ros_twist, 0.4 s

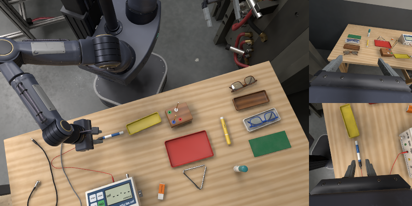R 142 -510 82, 32 19 -93, 53 -85 1, 30. L 446 76 241, 56 -68 -47, -76 -64 2, 110. Camera 396 -542 1022, -10 25 -96, 93 36 0

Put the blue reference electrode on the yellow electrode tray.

right_twist: {linear: {x: 0.000, y: 0.008, z: -0.015}, angular: {x: 0.01, y: 0.01, z: 0.20}}
right_gripper: {position: 0.033}
left_twist: {linear: {x: 0.000, y: 0.000, z: 0.000}, angular: {x: 0.00, y: 0.00, z: 0.00}}
left_gripper: {position: 0.110}
